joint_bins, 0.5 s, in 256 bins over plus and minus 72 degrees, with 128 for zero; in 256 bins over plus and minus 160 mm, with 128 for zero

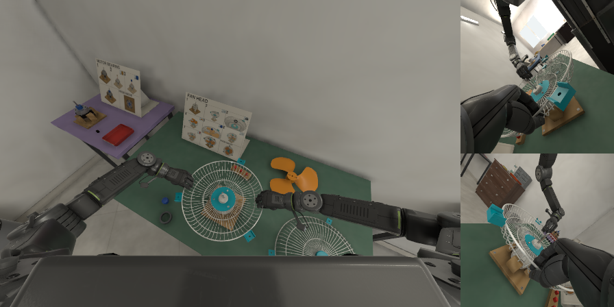R joints 31 64 -85 113 112 -11 -79, 317 -127 147, 11 30 -95, 22 92 32, 0, tips 13 36 104, 18 47 105, 3 46 104, -11 46 102, -23 48 92. L joints 26 47 -49 80 111 -71 -103, 400 192 147, -4 -31 -95, 26 91 -31, 0, tips 13 -37 103, 16 -48 105, 4 -48 104, -11 -48 102, -23 -47 92. Torso joints 870. Base. Head 0 54. Camera 124 0 790, 58 0 -81, 0 -100 0

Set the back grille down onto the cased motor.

129 128 128 128 128 127 129 66 128 116 129 128 140 128 128 140 128 128 139 128 128 138 128 127 129 129 130 128 129 127 73 128 141 129 128 116 128 128 115 129 128 117 128 128 115 128 128 128 128 128 128 128
